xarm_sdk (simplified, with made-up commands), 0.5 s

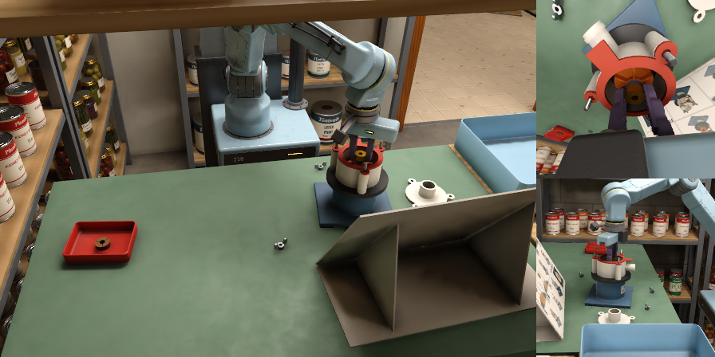R 591 162 146, 1 -1 -100, 53 85 0, 23. Base. Camera 1390 -173 721, -78 14 -61, 17 98 1
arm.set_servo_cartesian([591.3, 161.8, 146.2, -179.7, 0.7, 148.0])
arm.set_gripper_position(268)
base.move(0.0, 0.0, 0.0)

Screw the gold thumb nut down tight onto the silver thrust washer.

arm.set_servo_cartesian([587.0, 166.3, 147.1, -180.1, 0.3, 115.8])
arm.set_gripper_position(0)
base.move(-0.1, -0.1, 0.0)
